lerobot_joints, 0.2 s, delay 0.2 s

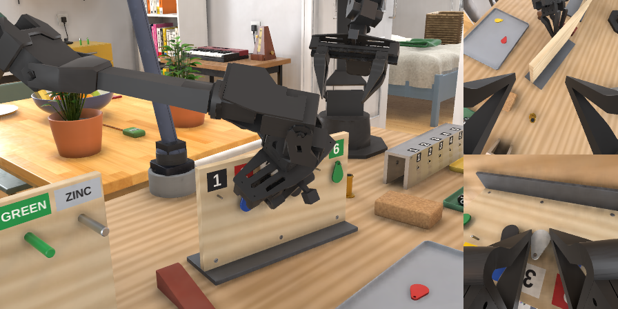R joints 42 42 59 38 93 -141, 343 -41 100, -56 33 -76, -10 -94 -33, 23. L joints 45 -16 118 21 41 154, 303 157 216, 26 -60 -76, -88 -47 7, 66. Camera 847 -529 402, -74 60 -32, 64 77 -3
{"right_j1.pos": 42.4, "right_j2.pos": 41.6, "right_j3.pos": 59.4, "right_j4.pos": 38.3, "right_j5.pos": 92.6, "right_j6.pos": -141.2, "right_grip.pos": 34, "left_j1.pos": 45.2, "left_j2.pos": -15.6, "left_j3.pos": 117.6, "left_j4.pos": 21.0, "left_j5.pos": 41.3, "left_j6.pos": 153.5, "left_grip.pos": 100}

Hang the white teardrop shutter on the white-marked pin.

{"right_j1.pos": 42.4, "right_j2.pos": 41.1, "right_j3.pos": 60.7, "right_j4.pos": 39.2, "right_j5.pos": 91.8, "right_j6.pos": -141.8, "right_grip.pos": 19, "left_j1.pos": 45.2, "left_j2.pos": -15.6, "left_j3.pos": 117.6, "left_j4.pos": 21.0, "left_j5.pos": 41.3, "left_j6.pos": 153.5, "left_grip.pos": 100}
